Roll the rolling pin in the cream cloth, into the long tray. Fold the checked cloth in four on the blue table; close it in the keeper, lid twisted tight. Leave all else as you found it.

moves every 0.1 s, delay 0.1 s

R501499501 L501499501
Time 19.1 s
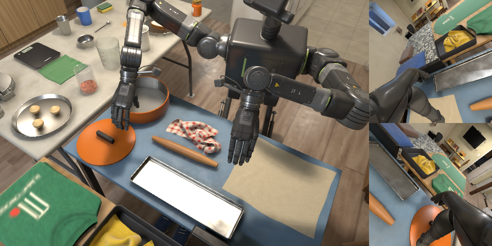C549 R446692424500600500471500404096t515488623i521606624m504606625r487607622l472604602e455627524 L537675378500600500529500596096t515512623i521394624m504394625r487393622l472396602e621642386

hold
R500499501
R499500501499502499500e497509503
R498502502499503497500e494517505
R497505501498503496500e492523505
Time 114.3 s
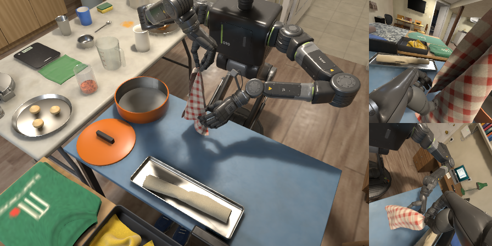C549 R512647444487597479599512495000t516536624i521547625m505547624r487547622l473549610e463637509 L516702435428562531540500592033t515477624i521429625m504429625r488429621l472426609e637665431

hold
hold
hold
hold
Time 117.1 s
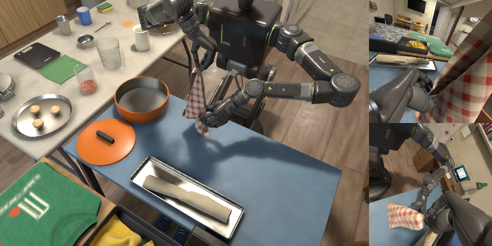C549 R512647444487597479599512495000t516536624i521547625m506547625r487547622l473549610e463637509 L516702435428562531540500592019t515471624i521436625m504438625r488436621l472436609e637665431

Lt500496500i500504500m500505500r500504500l501505500
Lt500496500i500504500m500505500r500504500l501505500
Lt500496500i500504500m500505500r500504500l500505500
Lt500496500i500504500m500505500r500504500l500504500
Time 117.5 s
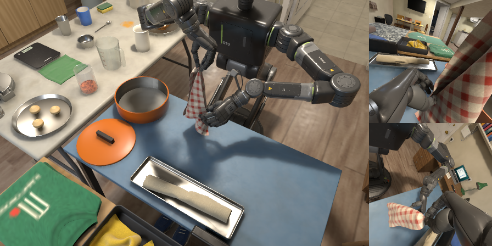C549 R512647444487597479599512495000t516536624i520548625m506547625r487547622l473549610e463637509 L516702435428562531540500592009t515467624i521440625m504444625r488441621l473442609e637665431

Ri499485493 Lt500496500i500504500m500505500r500504500l500505500
Lt500496500i500504500m500505500r500504500l500505500
Lt500496500i500505500m500505500r500504500l500504500
Lt500495500i500505500r500504500
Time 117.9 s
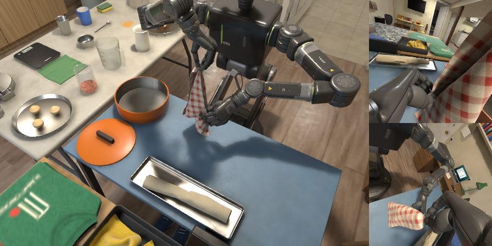C549 R512647444487597479599512495000t516536624i520548625m506547625r487547622l473549610e463637509 L516702435428562531540500592000t515462624i521445625m504450626r488446621l472449609e637665431

Lt500494500i500505500r500504500
Lt500492500i500506499r500504500
Lt500491497m500504498
Lt501481492i499510496m500507496
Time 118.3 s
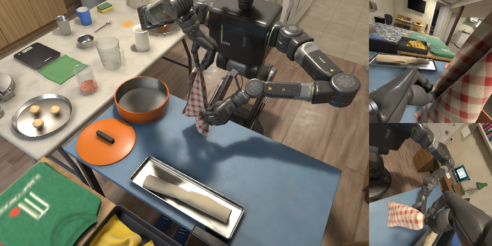C549 R512647444487597479599512495000t516536624i520548625m506547625r487547622l473549610e463637509 L516702435428562531540500592000t515461626i521448626m504451627r488451621l472451609e637665431

Lt502470488i498517493m501509495
Lt503468487i498517493m501509495
R500499502 L502497501499500499500
R501501504500505499500 L512489498496501495500i500518492
